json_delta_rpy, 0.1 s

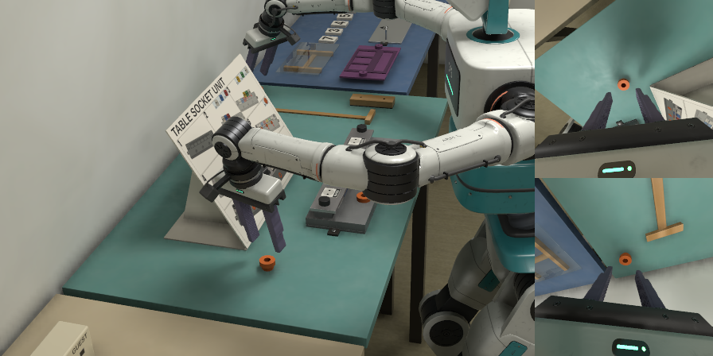R 613 -634 66, 31 -31 -90, 71 71 0, 54. L 524 231 71, -14 -20 -97, 82 -57 0, 55. Base. Camera 375 1555 965, 9 -87 -49, -100 -7 -7

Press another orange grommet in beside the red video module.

{"left": {"position": {"x": -0.4, "y": -0.2, "z": -0.5}}}
